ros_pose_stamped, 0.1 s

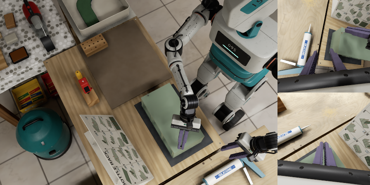R 626 160 187, 46 35 -82, 61 -79 0, 6. L 501 330 244, 34 -33 -88, 12 -92 38, 44. Base. Camera 944 314 1628, -22 -32 -92, -75 66 -5
right_pose: {position: {x: 0.6261, y: 0.1595, z: 0.1867}, orientation: {x: -0.902, y: -0.306, z: -0.288, w: 0.095}}
right_gripper: {position: 0.0062}
left_pose: {position: {x: 0.5008, y: 0.3298, z: 0.2439}, orientation: {x: 0.966, y: 0.090, z: 0.158, w: 0.184}}
left_gripper: {position: 0.0444}
base: {forward: 0.0000, left: 0.0000, turn_left: 0.000}

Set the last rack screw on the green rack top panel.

right_pose: {position: {x: 0.6261, y: 0.1595, z: 0.1786}, orientation: {x: -0.902, y: -0.306, z: -0.290, w: 0.095}}
right_gripper: {position: 0.0004}
left_pose: {position: {x: 0.5007, y: 0.3295, z: 0.2441}, orientation: {x: 0.966, y: 0.090, z: 0.158, w: 0.184}}
